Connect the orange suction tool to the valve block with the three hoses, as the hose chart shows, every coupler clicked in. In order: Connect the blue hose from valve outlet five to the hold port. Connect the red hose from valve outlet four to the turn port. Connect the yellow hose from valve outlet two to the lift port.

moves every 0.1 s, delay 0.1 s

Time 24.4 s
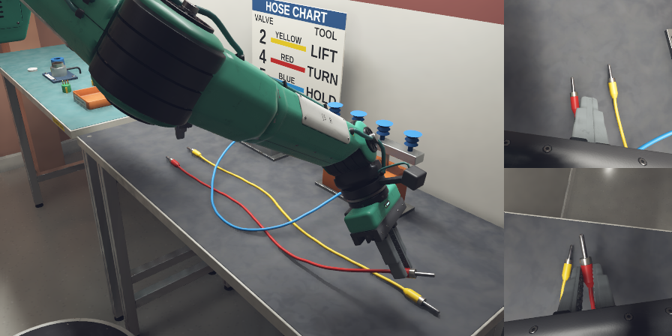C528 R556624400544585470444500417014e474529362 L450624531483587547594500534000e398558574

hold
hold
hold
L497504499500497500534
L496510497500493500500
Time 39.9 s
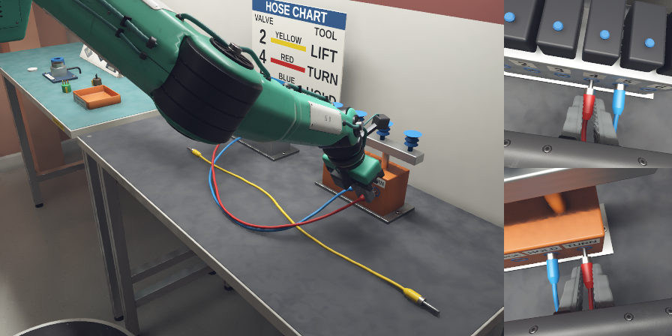C528 R557631468541585532562499421013e483543383 L488631553540587530560500420013e402538588

R510498510 L511499509
R511498511 L512499510
R509498509 L510499508
hold
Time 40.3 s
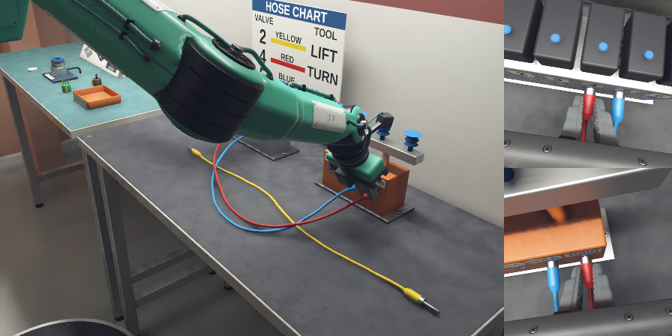C528 R559631470541586531562499421013e484544386 L491631555539587530560500420013e402538587

hold
R500498503 L502499502
R497498501 L498499499
R497498500
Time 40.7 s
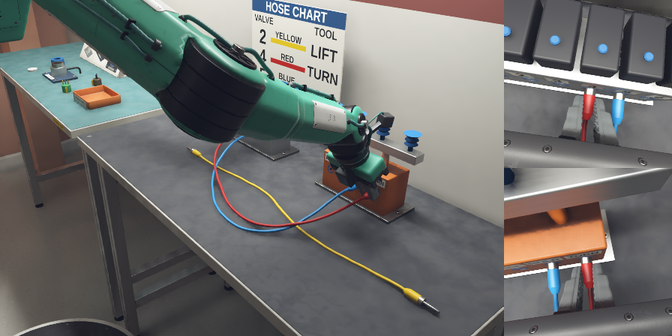C528 R559631470541585531562499421013e485544386 L491631555539587530560500420013e402538587

L498499499
R497498501
hold
R497498501501500499521 L498499500500500500520
R498498501500500500500
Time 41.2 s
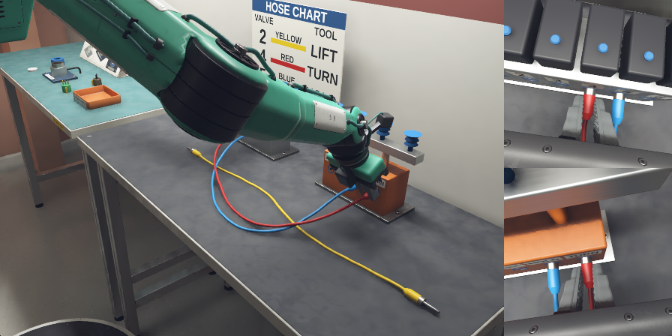C528 R559631470542585532562499421013e484544385 L491631555540586530560500420013e402538587

R498497500 L498497500
R496490498 L496490498
R493482494 L492481495500499499500
R492475485500506499500 L487474492500494499500e502488506
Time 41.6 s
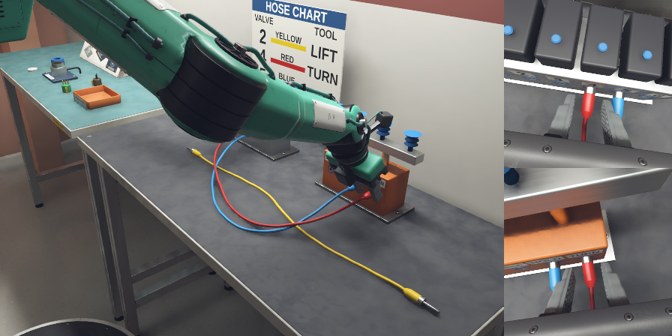C528 R558629470542585532562499421034e484543384 L490630555540587530560500420033e402537588

R491474478501512499500 L484473490500488500500
R495481475501516499500 L485480490500483500500
R500491475500518500500 L487490493500481500500
R504498477500519500500 L489496495500480501500
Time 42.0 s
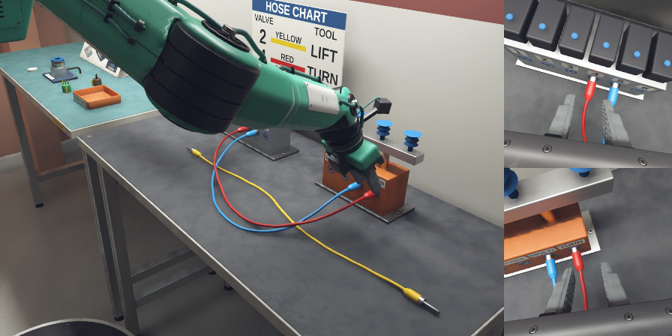C528 R556620462547584526549499413034e482537376 L485620551536586536572499430033e402533590

R504500478500519500500 L490497496500480501500
R503500477500519500500 L490497495501481500500
R502500476500519500500 L489498495501481500500
R502499476500519500500 L490497495500481499500
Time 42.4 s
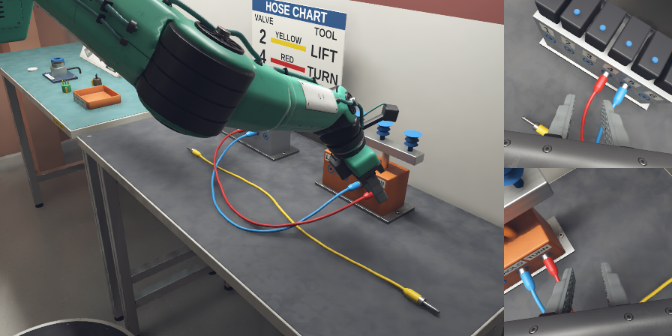C528 R558620452552585512524500403034e480537374 L481619549523587544588500453033e404537585

R502500476499519500500 L490497494500480500500
R502500477499519499500 L489498495501480500500
R502500477500519499500 L489498495501481500500
R502500477500519500500 L490497494500481500500
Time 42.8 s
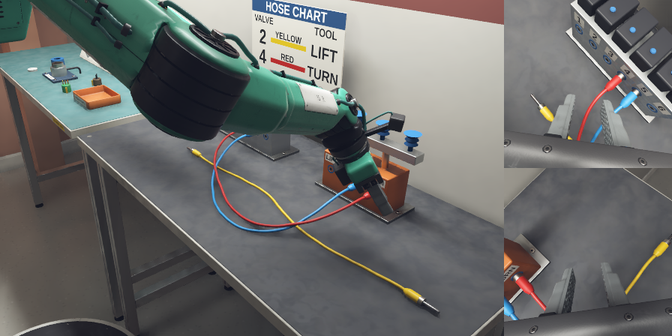C528 R559621442553585497496500400034e479538373 L477618547510586550598500480033e406541580

R501500476500519500500 L489497494500481500500
R501500477500518500500 L489497494500481500500
R501500477500518500500 L489497494500481500500
R501500477499519500500 L490498494500481499500
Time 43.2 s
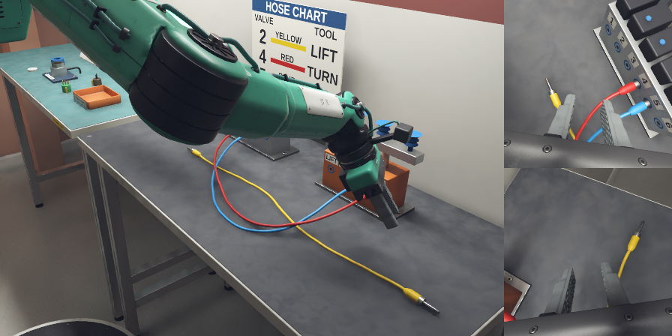C528 R560621432551585483469500405034e479539373 L473617544496586550600500508033e407544576

R501501477499519500500 L490499494501481499500
R501503478500519499500 L489502494501481500500
R502507477500519499500 L488505494500481500500
R502513477500518500500 L488511497500481500500
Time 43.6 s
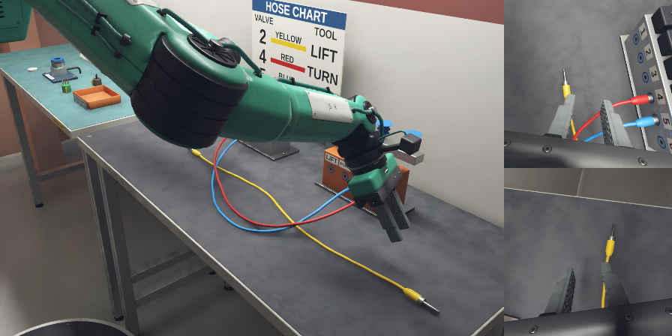C528 R562623422544585470444500417034e479541374 L469617542482586547593500536033e407547572

R502517479500517500500 L488516498500482500500
R501517483500514500500 L490518500500486500500
R501515488500510500500 L492516500500490500500
R500508494 L495508501500495500500
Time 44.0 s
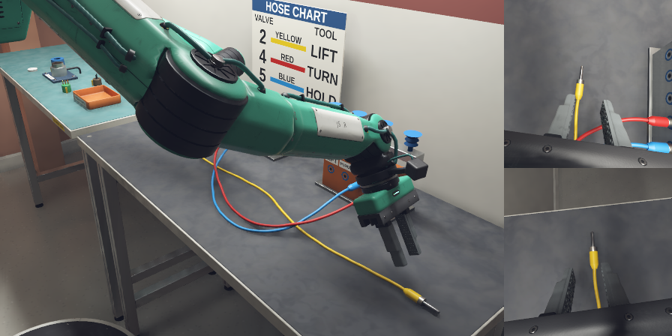C528 R563630413535585461426500433034e479546378 L465624541471586541581500558033e405553569

L497502500
R498498500499500499500
hold
R499498500500500500500
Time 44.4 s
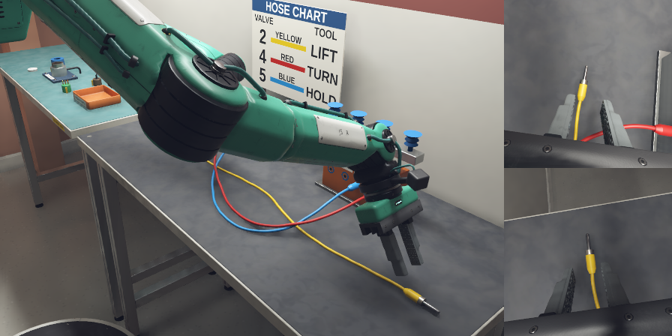C528 R563632411534585459423500436034e479547380 L464626541469586540579500562033e405554568

R499498500
hold
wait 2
R498498500
R498497500
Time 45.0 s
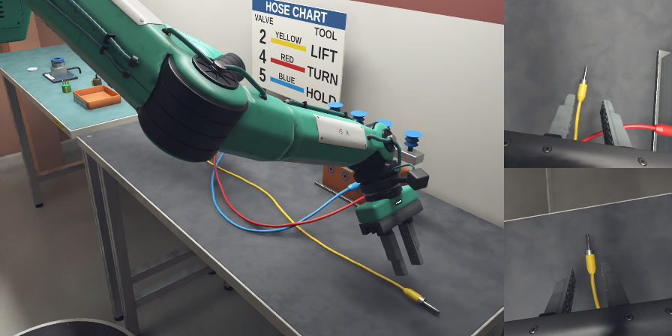C528 R563632411534585459423500436034e479547380 L464626541469586540579500562033e405554568

L498499500
hold
hold
hold
R500505498500501500500 L495508502
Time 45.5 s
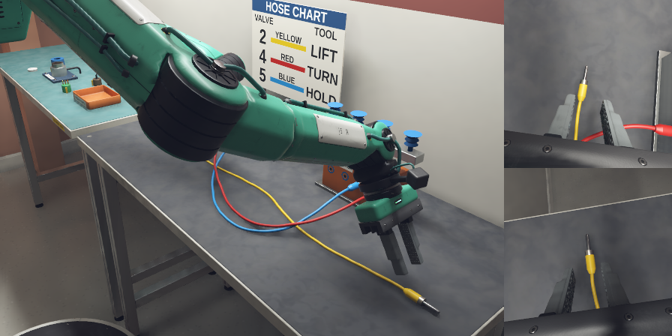C528 R563632411534585459423500436034e479547379 L464626541469586540579500562033e405554568

R501512496500502500500 L491518503
R501517494500502500500 L488526504500501499500
R502519493 L488528505500502499500
R503518493500501500500 L488528506
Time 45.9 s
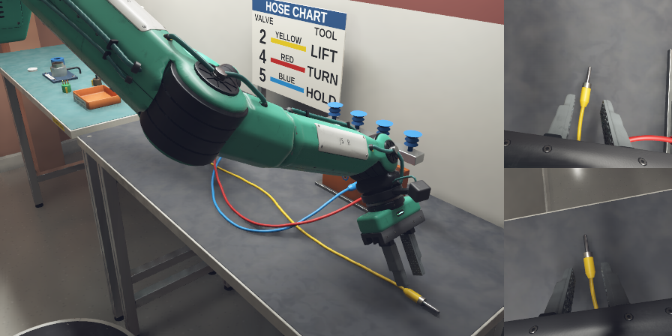C528 R564638409533585458421500438034e479549382 L461634542470586540579500561033e403556568

R503515494 L491524507
R502511496 L494519505
R500507498500500499500 L497513503
L499506501
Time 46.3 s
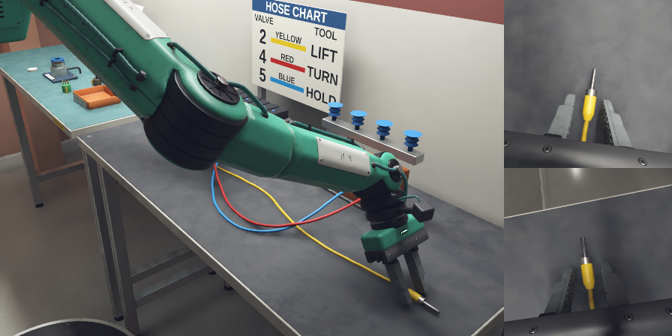C528 R566644407532585458421500439034e479553386 L458644544470586541580500560033e400560566

hold
hold
R499502501500500500466 L499503501500500500466
hold
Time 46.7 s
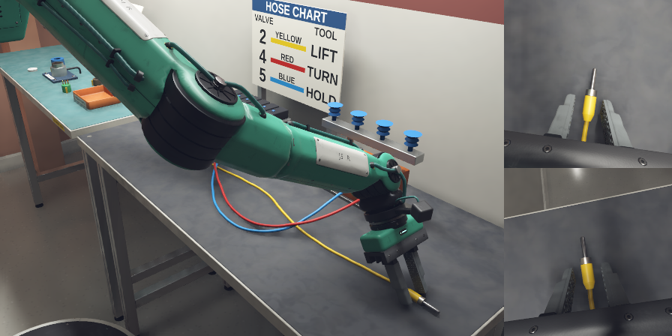C528 R566644407533584458421500439034e479553386 L458644544470586541580500560033e400560565

hold
L498504500
R500500500 L498502500
R500493500 L498494500499501499500
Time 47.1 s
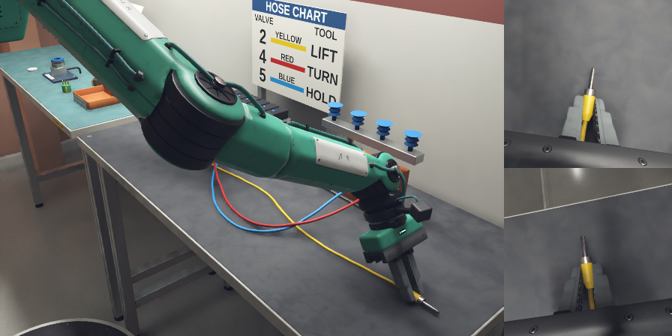C528 R566644407533584458421500439013e478553386 L458644544469586541580500560013e400560565

R499483501500498500500 L499484501499502499500
R497471504500492500500 L500472503500507500500
R495465507500487500500 L499467504500513500500
R495466509500484500500 L499468504500516500500
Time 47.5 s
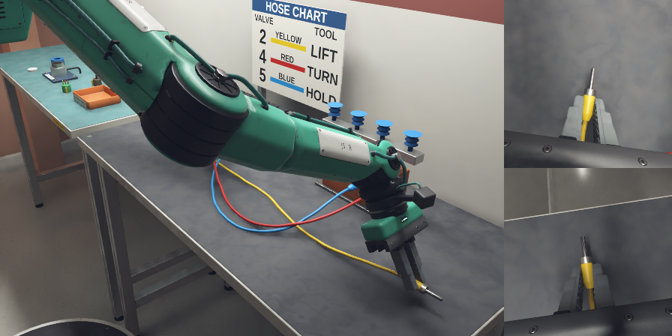C528 R566636409536584460426500433013e478549381 L459637545473586542584500554013e400558570

R496471510500484500500 L501471504500516500500
R497479508500487500500 L502478504500513501500
R498485506500490500500 L501485503500509501500
R498491503 L500492502
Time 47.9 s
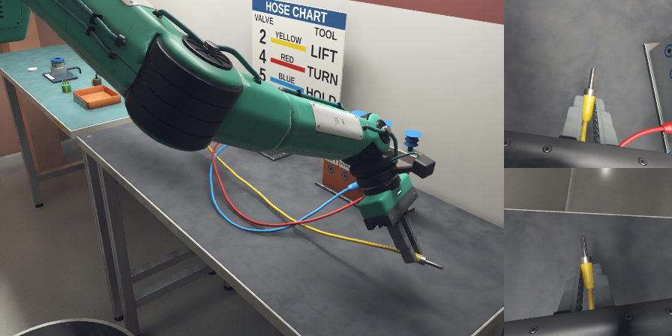C528 R564626412543584468441500419013e478541373 L459626547482586547594500535013e400552578

hold
L498499500
R499498499500500500500
hold
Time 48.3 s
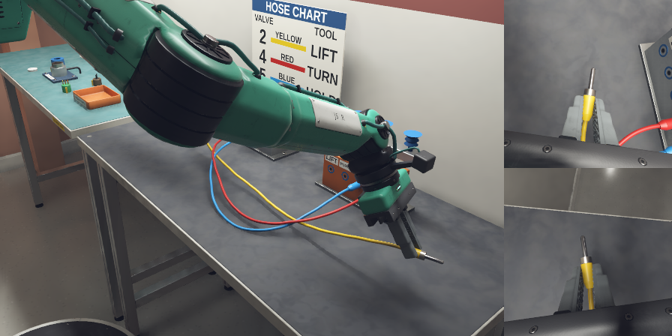C528 R564625413544584470443500418013e478539371 L460625547483586548594500533013e400551579

R499499500
hold
hold
L498499500500501499500
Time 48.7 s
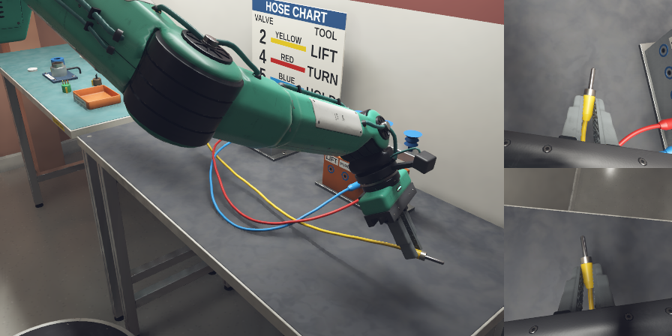C528 R564625413544585470443500418013e478539371 L460625547483586548594500534013e400551579

R498498501500499500500
R497497504500496500500 L499499502500503500500
R495497509500492500500 L500498503500506500500
R492497515500487500500 L501498504500510500500
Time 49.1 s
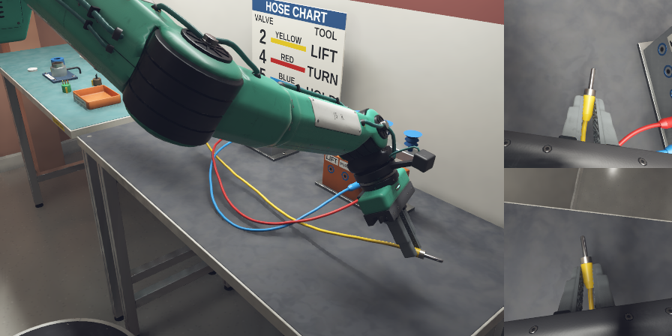C528 R564624414545585471447500415013e478538371 L460625547485586548595500530013e399551579

R490496519500484500500 L501498506500513500500e502490507
R489496522501482500500 L501498507500515500500
R489496523501481500500 L500497506500516500500
R489495523500481500500 L500497506500516500500
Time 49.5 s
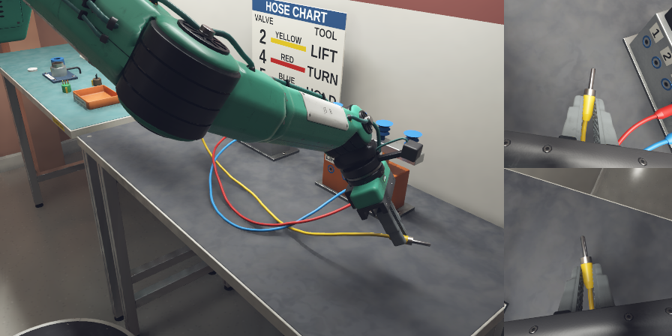C528 R560624422550585483468500405013e477536369 L461625549494586550599500511013e399548583

R488495524500481499500 L501498506500517500500
R487496524500480500500 L502498506500517500500
R488496523500480500500 L502498506500516500500
R488495523500481500500 L501497506500516500500
